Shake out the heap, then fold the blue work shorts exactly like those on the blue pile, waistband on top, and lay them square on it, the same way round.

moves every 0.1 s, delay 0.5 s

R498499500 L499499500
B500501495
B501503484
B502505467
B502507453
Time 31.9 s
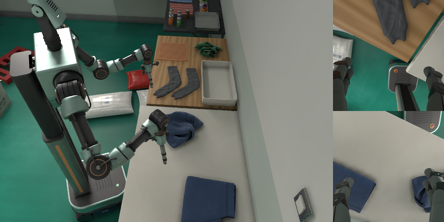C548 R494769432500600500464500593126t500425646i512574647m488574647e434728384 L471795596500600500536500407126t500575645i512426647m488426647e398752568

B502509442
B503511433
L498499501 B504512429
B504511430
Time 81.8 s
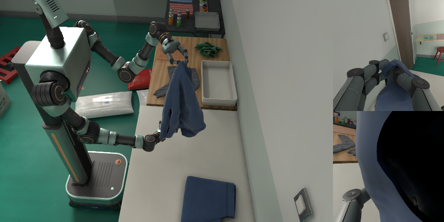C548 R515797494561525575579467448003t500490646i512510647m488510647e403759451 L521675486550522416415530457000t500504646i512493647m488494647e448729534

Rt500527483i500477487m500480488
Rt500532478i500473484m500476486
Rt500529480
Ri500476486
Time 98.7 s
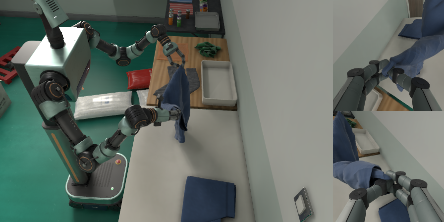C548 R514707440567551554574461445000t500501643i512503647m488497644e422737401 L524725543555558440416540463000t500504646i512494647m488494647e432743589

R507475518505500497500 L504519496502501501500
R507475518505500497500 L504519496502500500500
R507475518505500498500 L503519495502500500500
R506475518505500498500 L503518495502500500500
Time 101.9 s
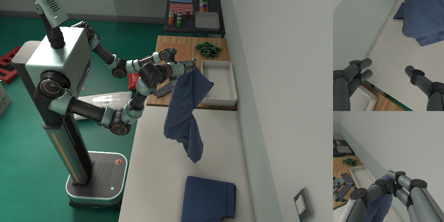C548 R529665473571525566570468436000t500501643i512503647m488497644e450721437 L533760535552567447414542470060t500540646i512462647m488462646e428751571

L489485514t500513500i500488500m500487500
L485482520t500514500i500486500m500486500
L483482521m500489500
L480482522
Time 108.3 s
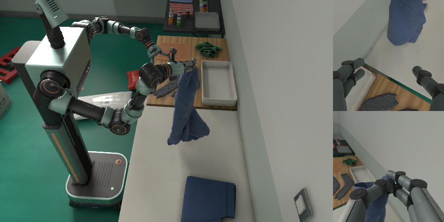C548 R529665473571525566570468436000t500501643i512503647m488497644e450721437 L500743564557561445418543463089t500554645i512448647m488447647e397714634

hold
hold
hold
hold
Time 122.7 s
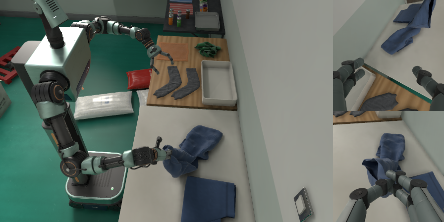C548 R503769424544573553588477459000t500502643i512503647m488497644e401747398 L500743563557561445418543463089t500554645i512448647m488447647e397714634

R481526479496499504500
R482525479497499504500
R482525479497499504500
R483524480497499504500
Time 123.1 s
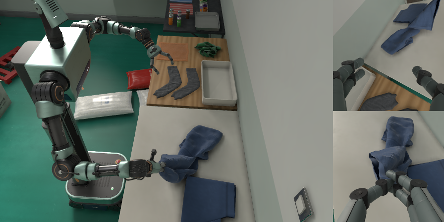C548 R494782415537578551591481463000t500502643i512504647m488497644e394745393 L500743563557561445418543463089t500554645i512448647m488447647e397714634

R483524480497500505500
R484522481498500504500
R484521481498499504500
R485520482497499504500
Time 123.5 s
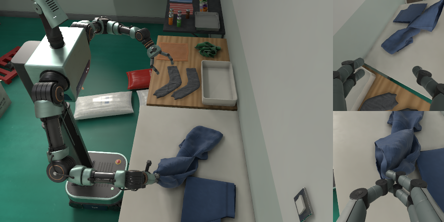C548 R487794406532582548592484465000t500502643i512504647m488497644e390744391 L500743563557561445418543463089t500554645i512448647m488447647e397714634

R485520482497499504500
R485521482498499504500
R486519483498500504500
R486519483498500504500
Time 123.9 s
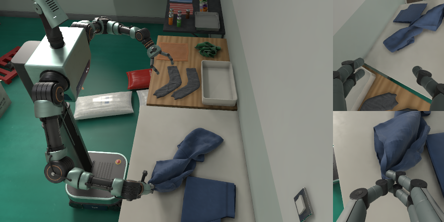C548 R480804397526585545594489467000t500502642i512504647m488497644e388743389 L500743563557561445418543463089t500554645i512448647m488447647e397714634

R486518483498499503500
R486519483497499503500
R487517484497500503500
R491510490
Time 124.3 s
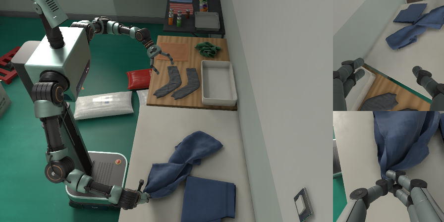C548 R474814389520588543595493468000t500502642i512504647m488497644e389743390 L500743563557561445418543463089t500554645i512448647m488447647e397714634

hold
hold
R499499500
hold
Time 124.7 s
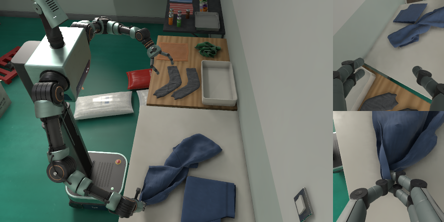C548 R468822382516590540595497469000t500503642i512503647m488497644e390743390 L500743563557561445418543463089t500554645i512448647m488447647e397714634

hold
hold
hold
Rt500521485i500476486m500483490
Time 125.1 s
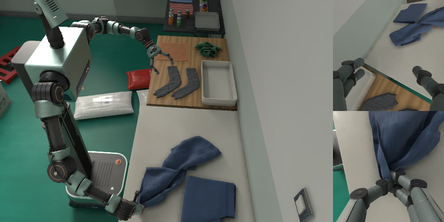C548 R467824380515591539595498469000t500503642i512503647m488497644e391743390 L500743563557561445418543463089t500554645i512448647m488447647e397714634

Rt500507493i500490492m500497496
Rt500481502i500513499m500520502
Rt500470504i500523500m500534503
Rt500462504i500525501
Rt500467503i500528501m500525503
Rt500486500i500514500m500511500
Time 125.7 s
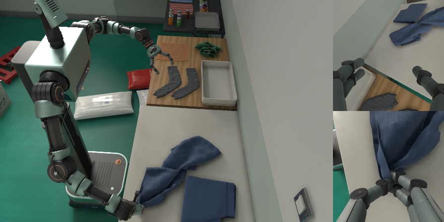C548 R467824380515591539595498469000t500503642i512503647m488497644e391743390 L500743563557561445418543463089t500554645i512448647m488447647e397714634

Rt500497500i500507500
Rt500502500
hold
hold
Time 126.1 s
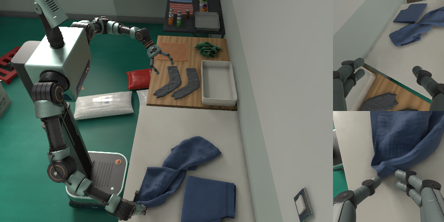C548 R467824380515591539595498469035t500473645i512523646m488526647e391743390 L500743563557561445418543463089t500554645i512448647m488447647e397714634

Ri500499500
R499497500t500496500i500504500m500505500 L499501500t500491500i500504500m500505500
R500488501 L500510497501502502500t500486500i500511500m500512500
R500478501t500496500 L501519493503504504500t500487500i500511500
R500473502501499500500 L501523491503505504500t500493500i500511500m500510500
R500473503 L501524490503506504500i500505500m500505500
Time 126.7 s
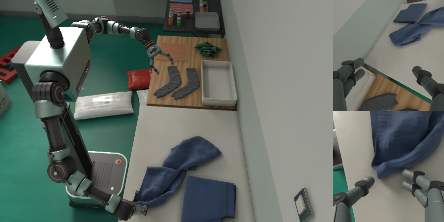C548 R467824380515591539595498469051t500465645i512534647m488533647e391743390 L500743563557561445418543463089t500554645i512448647m488447647e397714634

R500474505i500501500 L501523490504506505500t500509500i500501500m500501500
R500475507 L501523490504506505500t500495499i500509499m500509499
R500477507 L501523491504506505500t500499500i500501500m500501500
R501480508 L501523491504506505500t500487498i500508499m500508499
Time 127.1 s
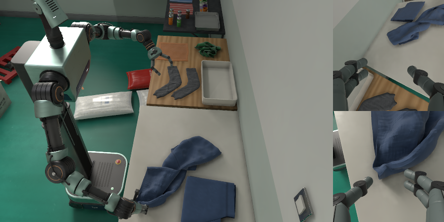C548 R467819380515591539595498469058t500462645i512537647m488537647e389742388 L500747562554563444416542466069t500542646i512455647m488456647e398726627

R501485510500499500500 L501521491503505504500t500499500i500498500m500497500
R502489511499498499500 L501520491502504504500
R503491513499498499500 L501520492501503504500
R505491516499498499500 L501520491501502503500
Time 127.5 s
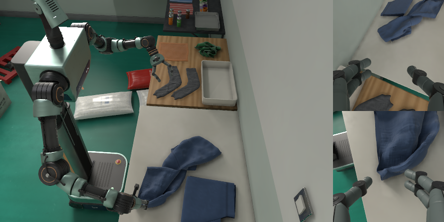C548 R468808382515591540595498470059t500461645i512538647m488537647e385738384 L501758557544569443410537476065t500544646i512461647m488461647e403742613

R506491520499497499500 L501520491501502503500
R508492523499497498500 L501521491500502503500
R510493526499497498500 L501521492500502503500
R511493528498497499500 L501520492501502503500
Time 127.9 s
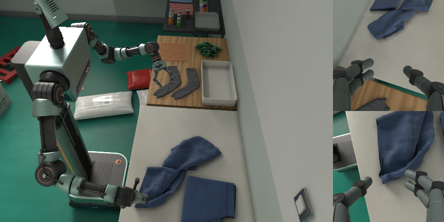C548 R468802386514591539596497471059t500461645i512538647m488537647e383737382 L502768553535575443406532484056t500537645i512464646m488464646e407750601

R512493531498497499500 L501518492501502503500
R513493533499497498500 L501517492501502503500
R514494535499497498500 L501516493500501503500
R515495536498498499500 L500515493500501503500
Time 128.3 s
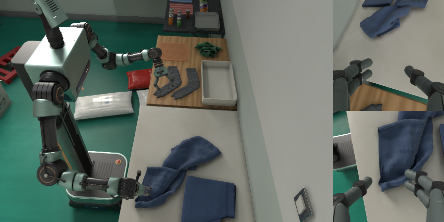C548 R471799394515591538597495475059t500461645i512538647m488537647e384739384 L502777549529576442404527488059t500539645i512463646m488462646e409754592

R515496537498498499500 L500513494501502503500
R515496537499498499500 L501511495501502503500
R515496536499497499500 L501509495500502503500
R515497535499497499500 L500507496500502502500
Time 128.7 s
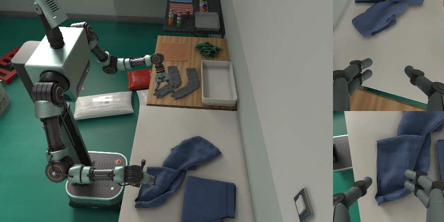C548 R477796407515592537598492479059t500461645i512538647m488537647e389746392 L503786545523578442403523491059t500539645i512463646m488462646e412756584

R516498536499498499500 L499506496500501502500
R515498536499498499500 L499505496501501502500
R514497534499498499500 L500503497501501502500
R514498533499498499500 L500502497500501502500
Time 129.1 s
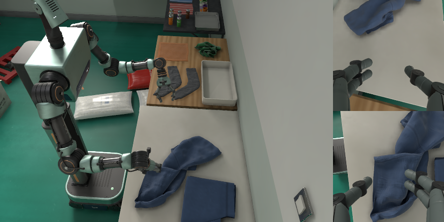C548 R484795422515592535598491482059t500461645i512538647m488537647e396753407 L504792542518580442402518494059t500539645i512463646m488462646e414756579

R514499533499499499500 L500501497500502502500
R513499530499499499500 L499501498
R507499517 L499500499500500501500
hold
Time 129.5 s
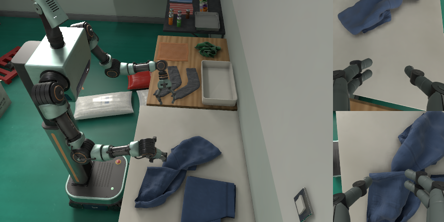C548 R491794438515593534598489486059t500461645i512538647m488537647e404757423 L504795540514580442401515496059t500539645i512463646m488462646e416756577

R498499499
hold
hold
hold
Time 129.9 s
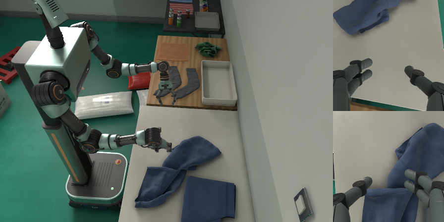C548 R497794451515593533599488489059t500461645i512538647m488537647e410757437 L504796539511581442401512498059t500539645i512463646m488462646e418755575

R500499500
R500499499
hold
hold
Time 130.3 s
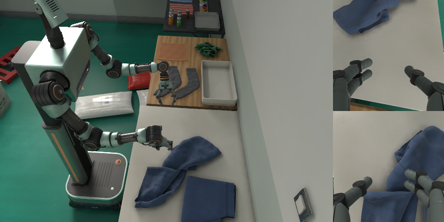C548 R497794453516593533599488489059t500461645i512538647m488537647e410757439 L504796539510581442401511498059t500539645i512463646m488462646e419755575

hold
B504497500
B513491500
B525482500
